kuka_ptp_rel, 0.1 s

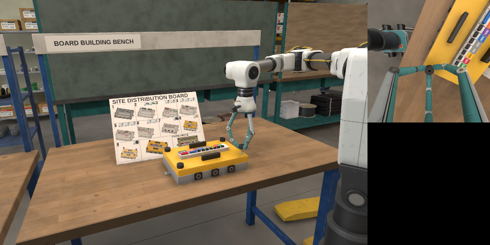R joints 90 47 -93 118 -93 87 -77, 401 -115 100, 0 1 -100, 85 -53 0, 19, tips 0 -15 198, 15 9 199, -12 8 199. Torso joints 382. Base. Camera -21 723 497, 63 -72 -30, -76 -65 -3

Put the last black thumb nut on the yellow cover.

GRIP(4.0)
